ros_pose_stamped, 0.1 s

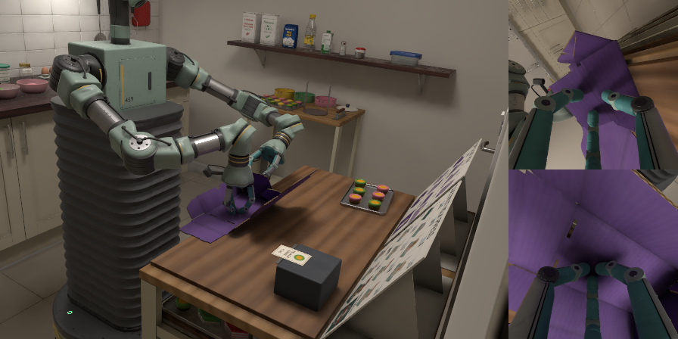R 543 -40 847, 1 0 -100, 1 100 0, 12, tips 0 -14 144, 11 6 144, -13 6 144. L 534 93 911, -1 -84 -54, 1 54 -84, 32, tips 0 23 147, 22 -13 147, -21 -12 147. Base. Camera 1183 -1055 1454, -47 81 -37, 85 53 8
right_pose: {position: {x: 0.5428, y: -0.0396, z: 0.8469}, orientation: {x: 0.004, y: 1.000, z: -0.001, w: 0.004}}
right_gripper: {position: 0.0119}
right_thumb: {thumb_x: 0.0000, thumb_y: -0.0144, thumb_z: 0.1438}
right_index: {index_x: 0.0115, index_y: 0.0061, index_z: 0.1440}
right_middle: {middle_x: -0.0131, middle_y: 0.0061, middle_z: 0.1441}
left_pose: {position: {x: 0.5343, y: 0.0926, z: 0.9105}, orientation: {x: -0.004, y: -0.878, z: 0.478, w: 0.001}}
left_gripper: {position: 0.0322}
left_thumb: {thumb_x: 0.0000, thumb_y: 0.0231, thumb_z: 0.1469}
left_index: {index_x: 0.0215, index_y: -0.0128, index_z: 0.1469}
left_middle: {middle_x: -0.0209, middle_y: -0.0122, middle_z: 0.1469}
base: {forward: 0.0000, left: 0.0000, turn_left: 0.000}

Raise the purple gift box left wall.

right_pose: {position: {x: 0.5403, y: -0.0395, z: 0.8342}, orientation: {x: 0.007, y: 1.000, z: -0.001, w: 0.000}}
right_gripper: {position: 0.0952}
right_thumb: {thumb_x: 0.0000, thumb_y: -0.0524, thumb_z: 0.1448}
right_index: {index_x: 0.0555, index_y: 0.0361, index_z: 0.1430}
right_middle: {middle_x: -0.0531, middle_y: 0.0301, middle_z: 0.1431}
left_pose: {position: {x: 0.5378, y: 0.1490, z: 0.9090}, orientation: {x: -0.004, y: -0.878, z: 0.478, w: 0.002}}
left_gripper: {position: 0.0103}
left_thumb: {thumb_x: 0.0000, thumb_y: 0.0111, thumb_z: 0.1469}
left_index: {index_x: 0.0105, index_y: -0.0058, index_z: 0.1469}
left_middle: {middle_x: -0.0099, middle_y: -0.0062, middle_z: 0.1469}
base: {forward: 0.0000, left: 0.0001, turn_left: 0.000}
